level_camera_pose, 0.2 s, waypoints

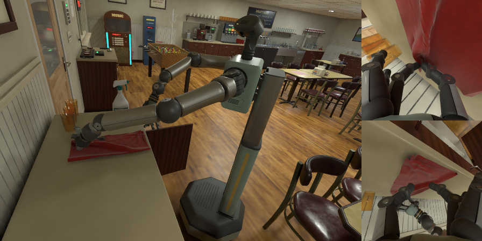R -166 581 937, -31 81 -50, 84 0 -54, 30, tips 0 -25 145, 23 103 129, 0 23 146, -23 95 136. L -467 627 767, -57 67 47, 12 64 -76, 0, tips 0 8 146, 23 -78 145, 0 -8 149, -23 -78 145. Camera 1562, 5 49 87, 99 -11 0
R459645484469581450584500446030t500500500i500500500m500500500r500500500 L383657442443567547512564424000t500500500i500500500m500500500r500500500

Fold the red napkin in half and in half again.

R458645484469581450584500446029t500499500r500505495 L384658440444569545513561422000t500468480m500546464
